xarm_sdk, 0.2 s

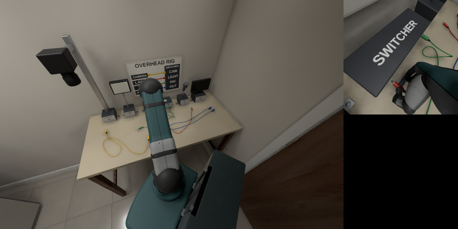R 520 -395 891, 52 33 -78, -50 -63 -60, 0, tips 19 35 106, 19 56 108, 6 45 62. Base. Head -59 47. Camera -19 104 1629, 36 -59 -73, -86 -52 0
arm.set_servo_cartesian([520.5, -394.8, 891.0, -142.7, -9.5, -45.4])
arm.set_gripper_position(2)
arm.move_thumb(18.9, 35.2, 106.0)
arm.move_index(18.6, 55.9, 107.5)
arm.move_middle(6.3, 44.8, 61.8)
base.move(0.0, 0.0, 0.0)
head.move(-58.8, 46.6)

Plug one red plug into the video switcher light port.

arm.set_servo_cartesian([520.0, -396.9, 890.9, -142.7, -9.6, -45.4])
arm.set_gripper_position(0)
arm.move_thumb(18.9, 42.3, 103.0)
arm.move_index(20.1, 47.9, 102.5)
arm.move_middle(6.3, 44.8, 61.7)
base.move(0.1, 0.0, 0.0)
